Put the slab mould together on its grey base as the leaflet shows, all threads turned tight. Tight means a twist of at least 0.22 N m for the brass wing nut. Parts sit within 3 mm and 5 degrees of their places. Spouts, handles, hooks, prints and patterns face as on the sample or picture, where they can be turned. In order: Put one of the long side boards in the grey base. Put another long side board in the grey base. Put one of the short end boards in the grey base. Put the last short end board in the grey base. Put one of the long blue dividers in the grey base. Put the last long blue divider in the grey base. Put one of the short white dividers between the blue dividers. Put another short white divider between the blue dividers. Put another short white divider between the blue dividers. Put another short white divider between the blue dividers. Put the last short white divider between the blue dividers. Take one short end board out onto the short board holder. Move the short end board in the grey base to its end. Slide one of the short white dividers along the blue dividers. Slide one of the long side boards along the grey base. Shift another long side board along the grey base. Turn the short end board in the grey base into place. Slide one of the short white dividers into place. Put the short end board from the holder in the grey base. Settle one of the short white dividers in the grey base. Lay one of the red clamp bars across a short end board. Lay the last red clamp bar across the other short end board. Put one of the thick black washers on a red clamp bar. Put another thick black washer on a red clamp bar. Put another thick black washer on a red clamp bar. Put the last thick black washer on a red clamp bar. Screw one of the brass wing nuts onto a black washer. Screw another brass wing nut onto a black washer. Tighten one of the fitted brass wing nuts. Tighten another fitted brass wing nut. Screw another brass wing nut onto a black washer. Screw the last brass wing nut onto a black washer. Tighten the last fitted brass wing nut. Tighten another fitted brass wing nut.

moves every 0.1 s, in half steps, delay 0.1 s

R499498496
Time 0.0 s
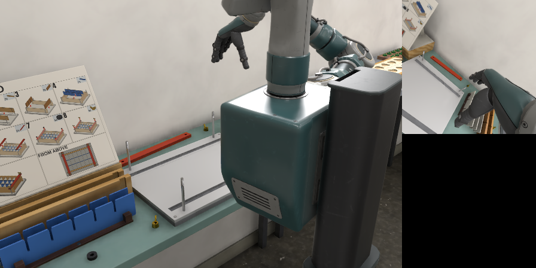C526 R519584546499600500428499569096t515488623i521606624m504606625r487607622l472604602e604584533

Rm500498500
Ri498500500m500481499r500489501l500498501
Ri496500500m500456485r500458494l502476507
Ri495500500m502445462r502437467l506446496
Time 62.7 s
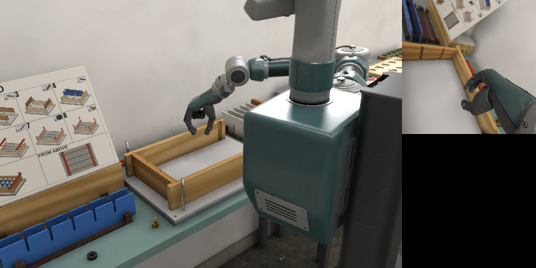C526 R497637543496600502404495526025t515527624i524567625m506567625r490540566l478539560e605586529

R569506573499562498500
R569508573499562498500
R567506573498562501500
R567506573498562501500
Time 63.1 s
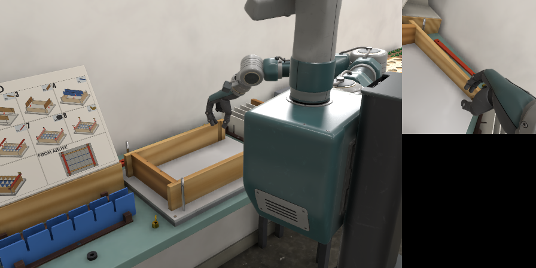C526 R513638559497600502426496567025t515527624i524567625m506567625r490540566l478539560e613586525

R569506573499562498500
R567506573499562498500
R567504573500562500500
R565504574500562500500
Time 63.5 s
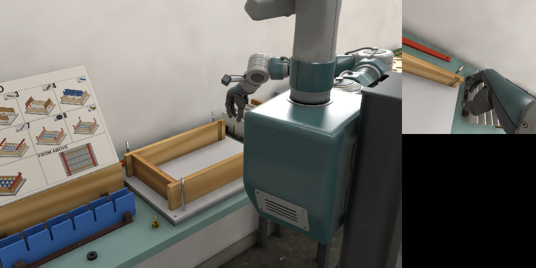C526 R528640576498600502464498593025t515527624i524567625m506567625r490540566l478539560e616586523

R566502576499562498500
R564500576499560498500
R563500574499560498500
R565500574499562498500
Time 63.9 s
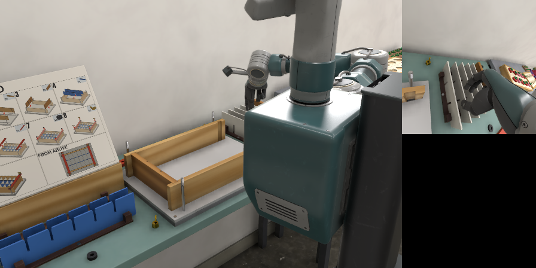C526 R542641593498600501510499599025t515527624i524567625m506567625r490540566l478539560e613587525

R566500576500562500500
R563500574499560498500
R557502568501556497500e439490527
R550506560501550497500e434486525
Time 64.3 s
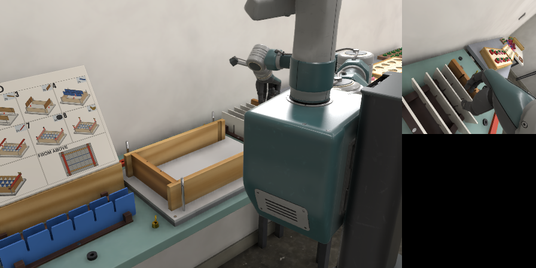C526 R557641610499600500554500584025t515527624i524567625m506567625r490540566l478539560e603588530

R540504546502538499500
R526508530500526500500
R515508514502514499500
R506506505
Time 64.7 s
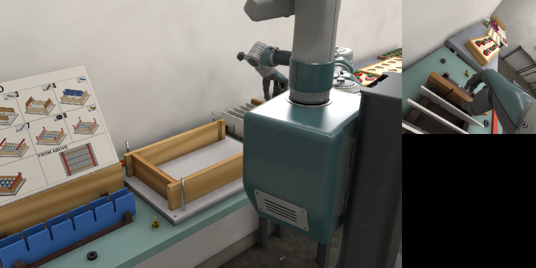C526 R565643621500600500576500565025t515527624i524567625m506567625r490540566l478539560e592587534

hold
R501500496500500500500
hold
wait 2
R499502496
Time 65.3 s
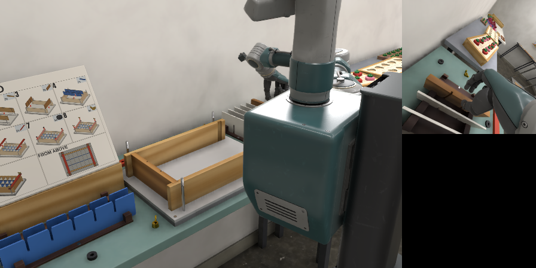C526 R566645622500600501578500563025t515527624i524567625m506567625r490540566l478539560e591587534

R499506496
R501512496
R501518496
R501520496
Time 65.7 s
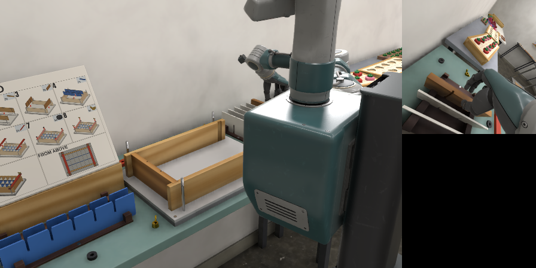C526 R566647622500600501578500563025t515527624i524567625m506567625r490540566l478539560e591588534

R501522496
R501522496
R499520496
R499514496
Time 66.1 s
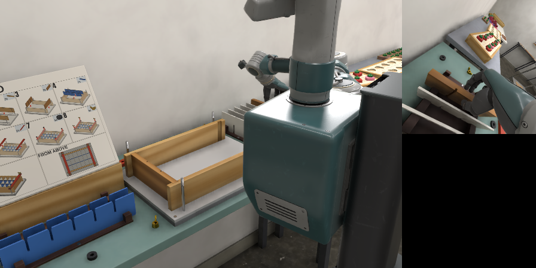C526 R566652622500600501578500563025t515527624i524567625m506567625r490540566l478539560e590590534

R501508496
hold
hold
hold
hold
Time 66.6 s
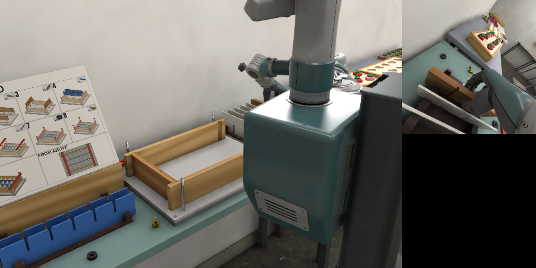C526 R566654622500600501578500563025t515527624i524567625m506567625r490540566l478539560e590591534

hold
hold
R499496496
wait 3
Rt501508500i497492500m498493500
hold
Ri498493500m498494500
Rt500504500
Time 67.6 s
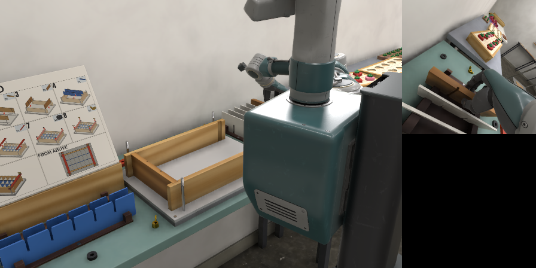C526 R566654622500600501578500563015t516532625i521561626m505562625r490540566l478539560e590591534

Rt500507499i500495499m499497500
Rt500510498i499493498m499496499
Rt500512497i499491498m500495499
Rt500514496i499490497
Rt501515495i500489496m501495498
Rt501517494i500488496m502495498
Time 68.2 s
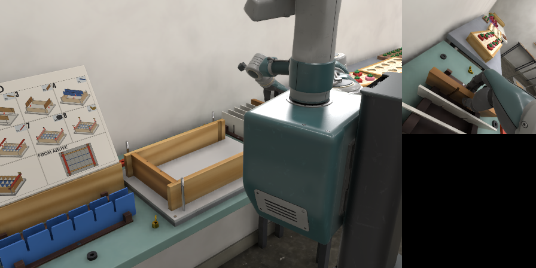C526 R566654622500600501578500563012t515533625i521559626m503560626r490540566l478539560e590591534

hold
hold
R501494496
R501488496
R501476497
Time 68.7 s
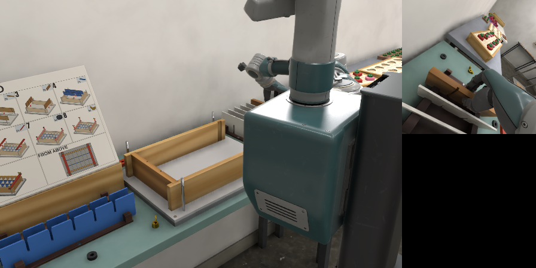C526 R566654622500600501578500563011t516533625i522559626m505560626r490540566l478539560e590591534

R501462496
R501444496
R499432496
R494426489
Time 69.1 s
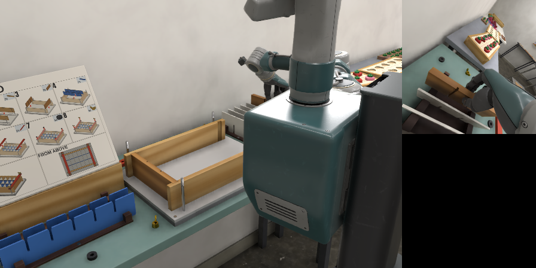C526 R566646622500600501578500563011t515533625i522559626m505560626r490540566l478539560e591588534

R489428478
R482438462
R472452446e517484495
R461470430e521488493
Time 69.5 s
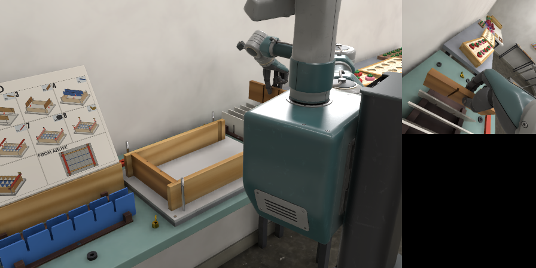C526 R564632618500600501578500563011t515533625i522559626m505560626r490540566l478539560e594584533

R453482418498500501500e517494495
R450490413e513502496
R449492411e508502498
R448492409e500500500
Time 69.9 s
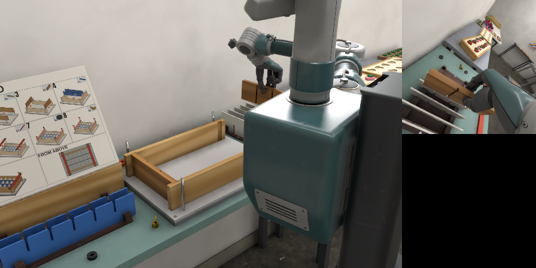C526 R554627602500600501578500563011t515533625i522559626m505560626r490540566l478539560e599583531

R448490409e496498501
R446492410e492496502
R447494412
R447494412
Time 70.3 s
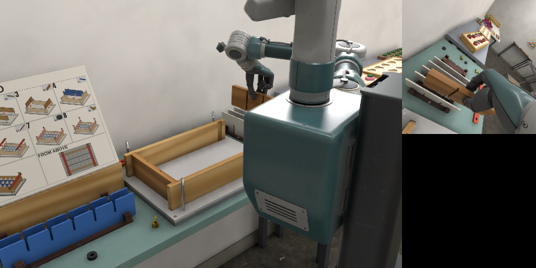C526 R543625583500600501578500563011t515533625i522559626m505560626r490540566l478539560e599582531

R450496413
R457500423e472454505
R464504438e474458504
R475508455
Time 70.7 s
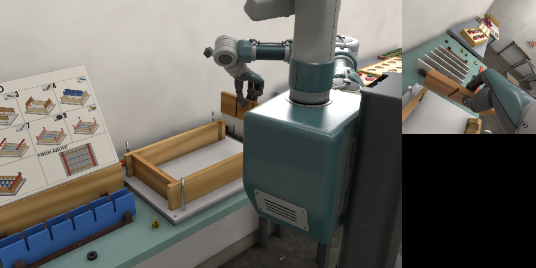C526 R533625565500600501578500563011t515533625i522559626m505560626r490540566l478539560e594577533

R485510471
R493510483
R498506492e500496500
Re497490499
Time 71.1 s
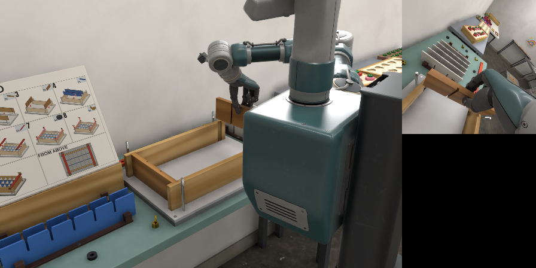C526 R529627558500600500578500563011t515533625i522559626m505560626r490540566l478539560e591575533

hold
hold
hold
hold
hold
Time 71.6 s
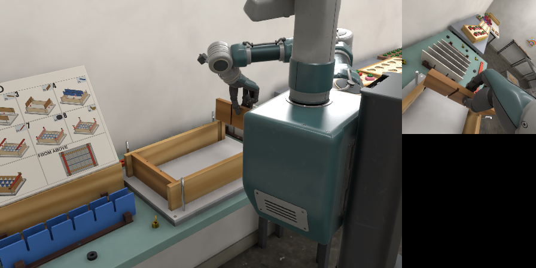C526 R529628558499600500578500563011t515533625i522559626m505560626r490540566l478539560e591574533

hold
R499500496502502499500
R499502496
R499504498501504497500e490492501
R499506498503506495500e488488502
R499508496503506497500
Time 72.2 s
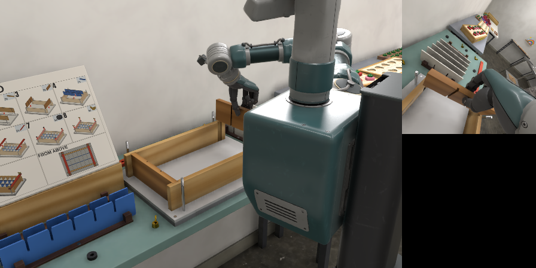C526 R529629558501600501579499561011t515533625i522559626m505560626r490540566l478539560e590573533

R501508496503506497500
R501508497
R499506498
R499508498
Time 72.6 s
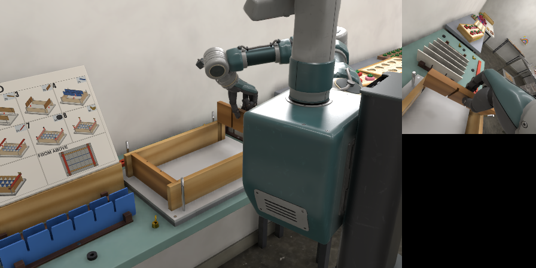C526 R529631558503600502581496558011t515533625i522559626m505560626r490540566l478539560e587573534

R499508496
R501508496
R501506496
R501506497
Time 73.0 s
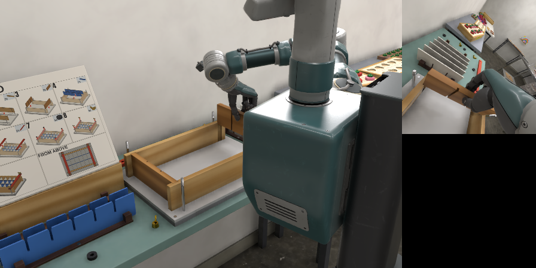C526 R529633558503600503581496558011t515533625i522559626m505560626r490540566l478539560e587574534

R499504498
hold
hold
hold
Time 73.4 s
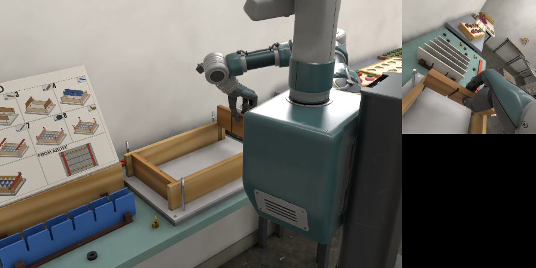C526 R529635559503600503581496558011t515533625i522559626m505560626r490540566l478539560e587574534

R501502496
R501510496
R501522497
R501530497501500502500
R501534496
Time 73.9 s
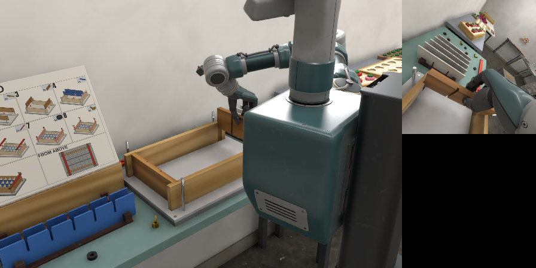C526 R529637558503600502581496558011t515533625i522559626m505560626r490540566l478539560e587575534

R501536496e494506502
R499536498
R499532498
R501524497
